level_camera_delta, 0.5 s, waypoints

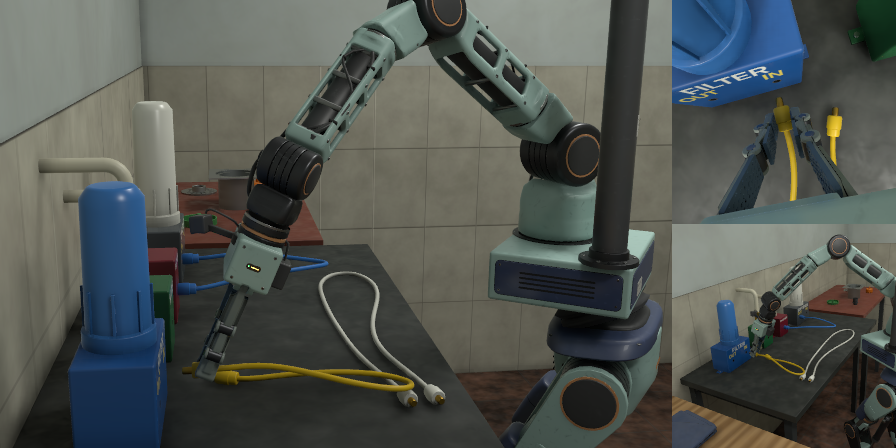R -167 439 1061, -39 92 -6, -13 1 99, 20. Base. Camera 1345, 0 23 97, 100 -1 0

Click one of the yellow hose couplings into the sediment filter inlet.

R481500500501498496480 B500500500
